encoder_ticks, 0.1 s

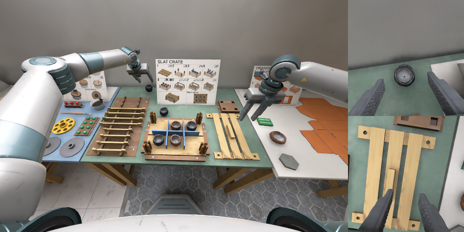R joints 89 66 -85 118 -89 93 -126, 511 -370 139, 0 0 -100, -3 -100 0, 50. L joints 93 25 -104 60 -94 52 -144, 897 208 111, 48 -11 -87, -7 -99 9, 84. Torso joints 688. Base. Head 0 49. Camera 135 -1 586, 66 0 -75, 0 -100 0
3062,2796,1076,3395,1037,3110,619,50,3102,2335,866,2727,976,2645,412,84,688,0,0,2048,2048,2602

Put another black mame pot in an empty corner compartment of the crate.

3062,2796,1076,3395,1037,3111,619,50,3063,2330,859,2708,962,2599,401,84,688,0,0,2048,2048,2602
